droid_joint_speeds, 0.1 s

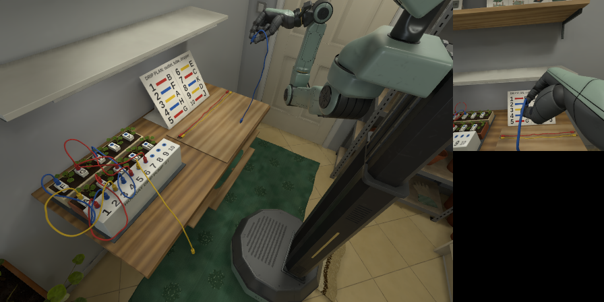R joints 62 54 126 79 -113 46, 472 -239 1303, 42 59 -69, 91 -32 28, 1, tips 20 41 148, 22 69 150, 8 54 76, -13 51 68. Torso joints 569. Base. Camera 153 674 1613, 27 -64 -72, -88 -46 9

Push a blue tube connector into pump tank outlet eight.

[0.02, 0.00, 0.01, 0.03, 0.00, 0.02, 1.00, 0.000, 0.000, 0.000, 0.000, 0.000, 0.000, 0.000, 0.000, 0.000, 0.000, 0.000, 0.000, 0.000, -0.243, 0.000, 0.01]
